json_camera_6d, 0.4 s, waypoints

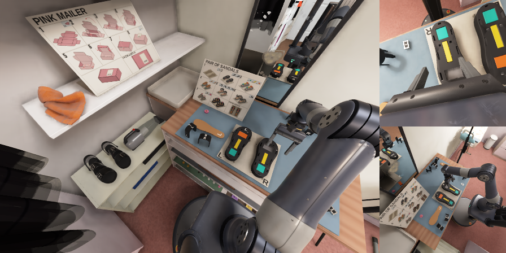R 454 111 656, -28 84 47, -81 -47 36, 79. Base. Camera 707, 0 -59 -81
{"arm": {"position": [0.454, 0.111, 0.656], "rotation": [-0.518, 0.279, -0.809, -0.808, -0.469, 0.357], "gripper": 0.079}, "base": [0.000, 0.000, 0.000]}

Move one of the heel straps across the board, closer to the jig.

{"arm": {"position": [0.563, 0.014, 0.709], "rotation": [-0.596, 0.637, -0.489, -0.803, -0.472, 0.365], "gripper": 0.079}, "base": [0.000, 0.000, 0.000]}
